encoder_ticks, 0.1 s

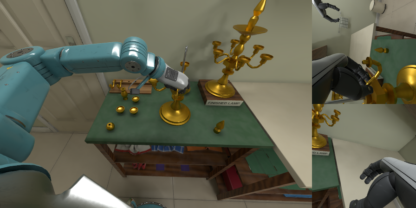R joints 126 76 -83 127 80 -95 75, 455 -332 294, 5 12 -99, 91 -41 0, 52, tips 15 13 124, 24 80 125, 6 80 125. L joints 99 52 -82 122 68 -47 -18, 534 108 200, 60 0 -80, -10 99 -7, 3, tips 16 -37 125, 24 -54 125, 6 -54 126. Torso joints 234. Base. Camera 172 34 488, 63 30 -72, 43 -90 0
3482,2910,1103,3496,2955,968,2903,52,15,13,124,24,80,125,6,80,125,3170,2645,1119,3436,2826,1508,1842,3,16,-37,125,24,-54,125,6,-54,126,234,0,0,2048

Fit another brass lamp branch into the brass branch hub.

3484,2910,1104,3495,2957,966,2902,52,15,13,124,24,81,125,6,80,125,3184,2644,1107,3433,2839,1510,1833,0,16,-51,119,23,-49,123,6,-47,122,233,0,0,2048
